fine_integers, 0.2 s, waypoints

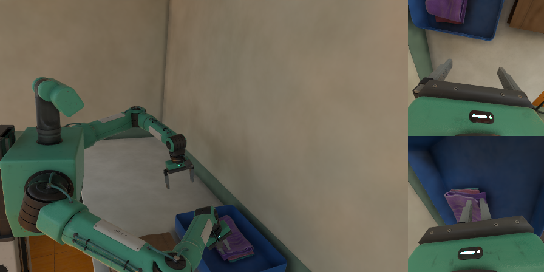R 702 -151 74, 52 8 -85, -84 -12 -52, 19. L 570 157 220, 17 2 -99, -98 -13 -17, 110. Base. Camera 248 -1048 889, 31 90 -32, 95 -29 11
70173,-15124,7375,-20260,17531,-4846,1860,56998,15671,21974,-22606,19860,-1640,11000,0,0,0

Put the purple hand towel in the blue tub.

69589,-15248,7987,-20451,17699,-4618,1860,56997,15664,21954,-22606,19861,-1638,11000,2,-14,-5
